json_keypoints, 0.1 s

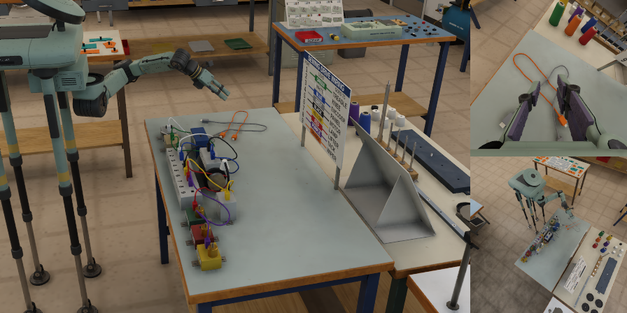R 778 99 146, 72 3 -69, 38 -85 36, 31. Base. Camera 463 -2081 1060, 15 86 -49, 99 -16 1
{"arm": {"points": [691.6, 96.3, 229.5, 768.4, 121.0, 137.2, 787.7, 77.6, 155.6]}, "base": [0.0, 0.0, 0.000]}

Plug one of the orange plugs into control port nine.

{"arm": {"points": [709.6, 79.8, 229.5, 771.9, 100.4, 125.8, 796.2, 59.9, 144.9]}, "base": [-0.1, -0.2, 0.000]}
